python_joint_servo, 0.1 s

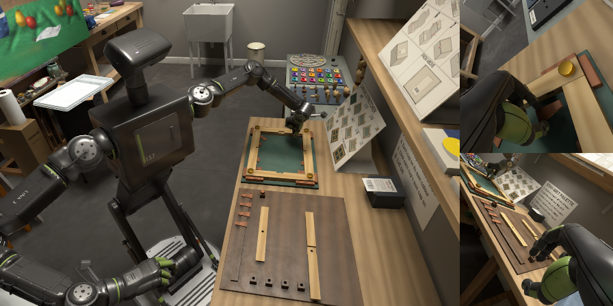R joints 41 76 -58 105 147 -52 -89, 383 -220 152, 8 50 -86, 14 85 51, 36, tips 15 22 124, 24 72 125, 6 72 125, -10 40 66, -22 39 59. L joints 65 98 -101 76 71 -79 123, 151 729 52, -6 -8 -100, 75 -66 1, 9, tips 15 -30 125, 16 -63 126, 7 -44 69, -10 -41 60, -21 -40 55. Torso joints 443. Base. Camera 840 -385 926, -57 54 -61, 70 71 -3
right.servo_j([0.708, 1.334, -1.015, 1.837, 2.564, -0.902, -1.554])
right.gripper.move(0.036)
right.move_thumb(0.015, 0.022, 0.124)
right.move_index(0.024, 0.072, 0.125)
right.move_middle(0.006, 0.072, 0.125)
right.move_ring(-0.010, 0.040, 0.066)
right.move_little(-0.022, 0.039, 0.059)
left.servo_j([1.126, 1.703, -1.757, 1.325, 1.247, -1.374, 2.151])
left.gripper.move(0.009)
left.move_thumb(0.015, -0.030, 0.125)
left.move_index(0.016, -0.063, 0.126)
left.move_middle(0.007, -0.044, 0.069)
left.move_ring(-0.010, -0.041, 0.060)
left.move_little(-0.021, -0.040, 0.055)
torso.move(0.443)
base.move(0.000, 0.000, 0.000)

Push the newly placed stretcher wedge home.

right.move_index(0.024, 0.073, 0.125)
right.move_middle(0.006, 0.073, 0.125)
right.move_little(-0.021, 0.039, 0.059)
left.servo_j([1.102, 1.672, -1.788, 1.294, 1.261, -1.326, 2.168])
left.gripper.move(0.000)
left.move_thumb(0.016, -0.035, 0.124)
left.move_index(0.016, -0.058, 0.125)
left.move_little(-0.021, -0.040, 0.056)
